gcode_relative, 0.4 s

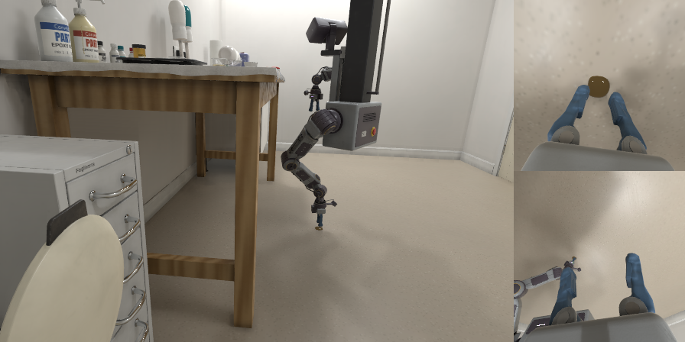R 380 -278 612, 0 0 -100, 0 -100 0, 72. L 103 44 40, -5 -5 -100, -66 75 0, 29. Base. Camera -626 1457 765, 62 -74 -28, -76 -65 3

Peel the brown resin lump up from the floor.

T2 G91 G1 X0.0 Y0.0 Z-2.0 A0.0 B0.0 C1.0 S45.9
